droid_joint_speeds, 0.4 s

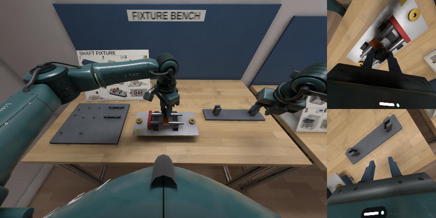R joints 70 83 -68 122 -112 83 63, 431 -398 153, 37 -17 -91, -40 -92 1, 38. L joints 88 12 -88 87 -92 91 -163, 454 -10 122, 0 0 -100, 85 53 0, 35. Torso joints 426. Base. Head 0 46. Camera 110 0 491, 70 0 -72, 0 -100 0

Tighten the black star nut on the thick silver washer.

[0.00, 0.00, 0.00, 0.00, 0.00, 0.00, 0.00, 0.65, -0.01, 0.00, 0.01, 0.01, -0.01, 0.01, 0.97, 0.56, 0.000, 0.000, 0.000, 0.000, 0.00, 0.00]
